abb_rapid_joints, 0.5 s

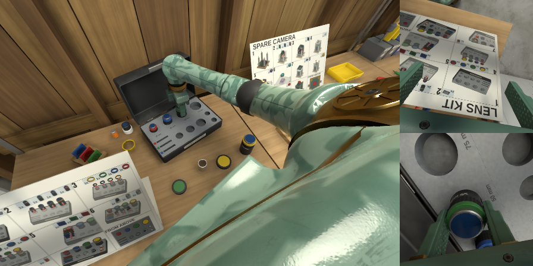R joints 48 30 -40 60 80 -106 -24, 539 -339 872, 0 -1 -100, -95 33 0, 43. L joints 80 62 -66 127 139 -131 94, 363 268 1127, -1 1 -100, 30 95 1, 110. Torso joints 418. Base. Head -42 55. Camera 95 -48 1445, 43 -38 -82, -67 -74 0
T_ROB_R: MoveAbsJ [47.9,30.3,-40.0,60.2,79.5,-105.6,-24.3], vmax, fine, tool0;
T_ROB_R: g_MoveTo 43.4;
T_ROB_L: MoveAbsJ [79.6,61.8,-65.9,126.5,139.0,-130.6,93.6], vmax, fine, tool0;
T_ROB_L: g_MoveTo 110.0;
Set_torso [418.5];
Set_base [0.0,0.0,0.0];
Set_head [-42.0,55.0];

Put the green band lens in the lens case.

T_ROB_R: MoveAbsJ [47.8,30.2,-40.0,60.0,79.2,-105.2,-24.5], vmax, fine, tool0;
T_ROB_R: g_MoveTo 33.4;
T_ROB_L: MoveAbsJ [79.6,61.9,-65.8,126.6,139.0,-130.6,93.6], vmax, fine, tool0;
Set_head [-41.9,54.9];
